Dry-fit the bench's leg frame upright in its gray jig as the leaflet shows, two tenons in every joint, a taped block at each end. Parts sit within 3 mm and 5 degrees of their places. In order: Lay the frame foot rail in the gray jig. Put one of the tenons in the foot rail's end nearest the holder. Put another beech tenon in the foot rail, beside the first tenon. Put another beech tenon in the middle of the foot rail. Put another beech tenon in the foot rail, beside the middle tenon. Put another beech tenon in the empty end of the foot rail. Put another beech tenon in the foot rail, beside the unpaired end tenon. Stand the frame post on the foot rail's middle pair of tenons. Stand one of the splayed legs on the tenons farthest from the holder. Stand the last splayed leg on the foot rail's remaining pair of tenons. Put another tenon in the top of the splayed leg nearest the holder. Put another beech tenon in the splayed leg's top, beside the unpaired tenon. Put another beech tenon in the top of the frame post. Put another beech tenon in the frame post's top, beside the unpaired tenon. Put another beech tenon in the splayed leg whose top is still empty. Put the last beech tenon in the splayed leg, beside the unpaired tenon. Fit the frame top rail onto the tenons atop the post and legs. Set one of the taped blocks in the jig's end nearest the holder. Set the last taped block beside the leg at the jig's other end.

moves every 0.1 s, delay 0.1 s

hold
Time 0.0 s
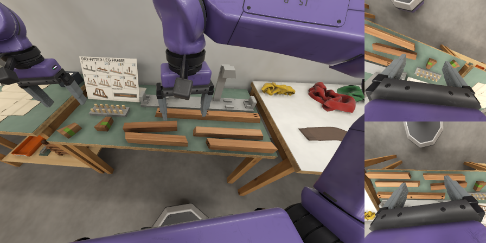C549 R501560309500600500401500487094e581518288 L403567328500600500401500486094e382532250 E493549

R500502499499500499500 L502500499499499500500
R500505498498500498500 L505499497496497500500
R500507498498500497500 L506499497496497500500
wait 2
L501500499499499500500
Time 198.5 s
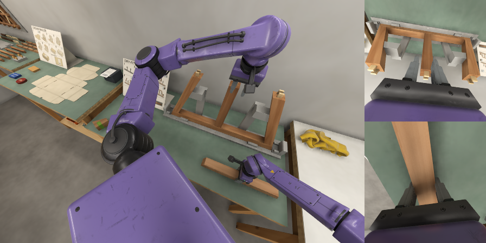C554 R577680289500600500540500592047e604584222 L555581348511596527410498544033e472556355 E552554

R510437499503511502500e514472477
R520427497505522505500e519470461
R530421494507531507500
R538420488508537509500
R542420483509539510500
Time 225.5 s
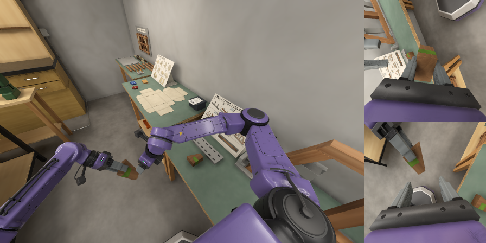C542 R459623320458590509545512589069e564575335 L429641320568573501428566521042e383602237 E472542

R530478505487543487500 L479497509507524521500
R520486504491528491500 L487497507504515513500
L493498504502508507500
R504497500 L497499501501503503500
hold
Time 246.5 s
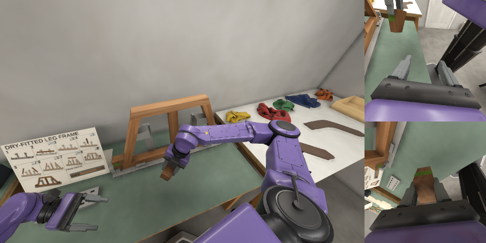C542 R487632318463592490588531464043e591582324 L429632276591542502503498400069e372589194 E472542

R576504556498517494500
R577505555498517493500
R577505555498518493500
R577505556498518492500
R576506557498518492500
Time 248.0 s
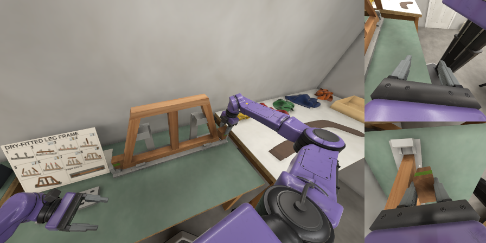C542 R567642389493600500544503410043e605579313 L429632277591542502503498400069e372589194 E472542

R501525541
R498523530501504497500
R497520522
R498514514
hold
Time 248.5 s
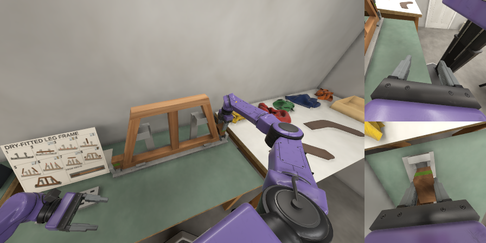C542 R569651405500600500534500406043e590584325 L429632276591542502503498400069e372589194 E472542

hold
R499500501
hold
hold
hold
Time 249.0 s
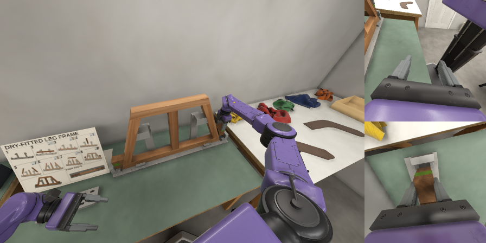C542 R568654407500600501534501406043e587585326 L429632276591542502503498400069e372589194 E472542

hold
hold
L499500499
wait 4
R503504501499499500500
R505510501
R505516501
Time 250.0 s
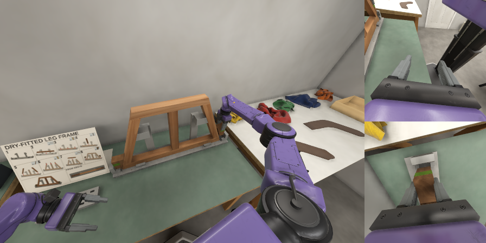C542 R568654408500600501534501406043e587585326 L429632276591542502503498400069e372589194 E472542

R504517501
R502513501
R501507500
hold
hold
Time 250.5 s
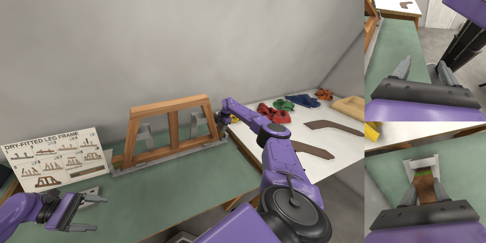C542 R570659408500600500535500406043e585587327 L429632276591542502503498400069e372589194 E472542

hold
R500500500
R501503500
R501505500
R501506500
R501507500
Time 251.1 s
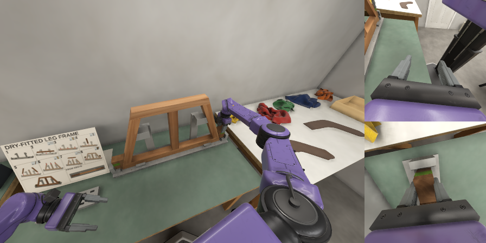C542 R570661408500600500535500406043e585587327 L429632276591542502503498400069e372589194 E472542

R502507500
R502507500
R501507500
R501507500
R500506500
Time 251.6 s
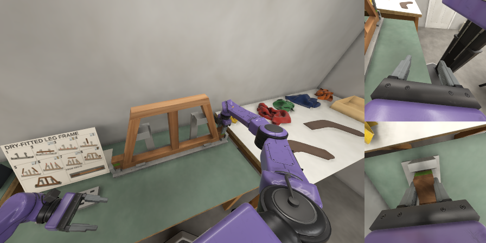C542 R571664408500600500535500406043e584589327 L429632276591542502503498400069e372589194 E472542

hold
R500502500500500499500
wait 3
R500500500500500500500
hold
hold
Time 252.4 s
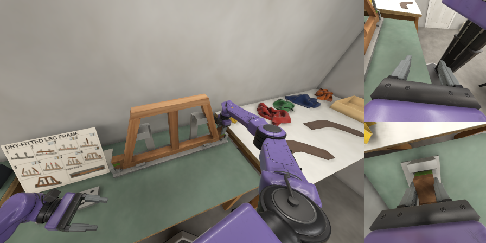C542 R571664408500600500534500406043e583589328 L429632276591542502503498400069e372589194 E472542

hold
R500500500500500500520
hold
hold
hold
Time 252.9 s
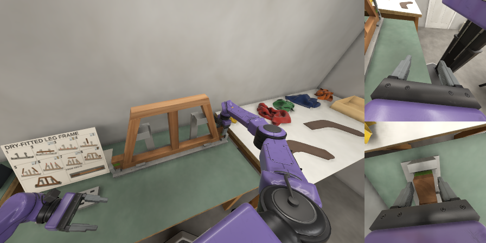C542 R571664408500600500534500406063e583589328 L429632276591542502503498400069e372589194 E472542

R500498500
R500487500
R502473501
R509457503
R517447506
R525450508
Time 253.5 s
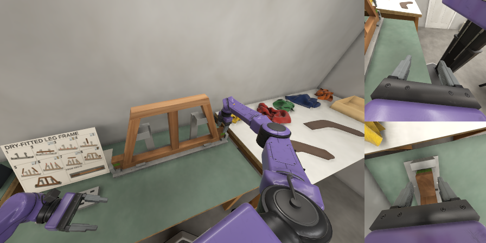C542 R572656409500600500534500406063e585586327 L429632276591542502503498400069e372589194 E472542

R527461509
R522476507
hold
hold
L500500500
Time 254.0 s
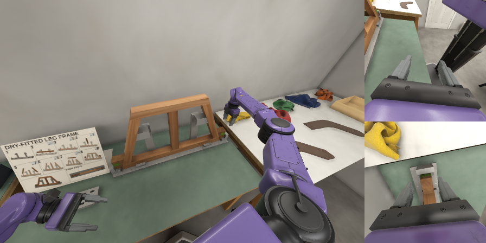C542 R580644411500600500534500406063e585581328 L429632276591542502503498400069e372589194 E472542

hold
hold
hold
hold
R500501500
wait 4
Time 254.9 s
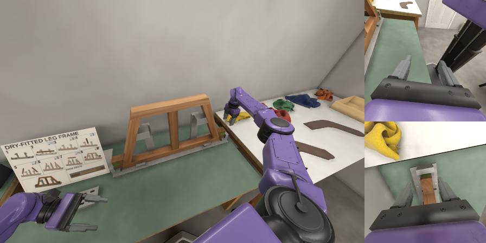C542 R580644412500600500534500406063e584581328 L429632276591542502503498400069e372589194 E472542

hold
hold
hold
hold
hold
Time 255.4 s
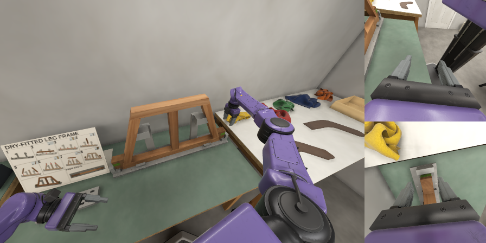C542 R580644412500600500534500406063e584581328 L429632276591542502503498400069e372589194 E472542

hold
hold
hold
hold
hold
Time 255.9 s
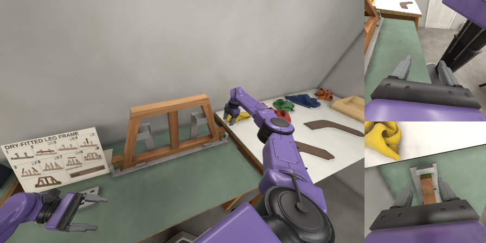C542 R580644412500600500534500406063e584581328 L429632276591542502503498400069e372589194 E472542

done
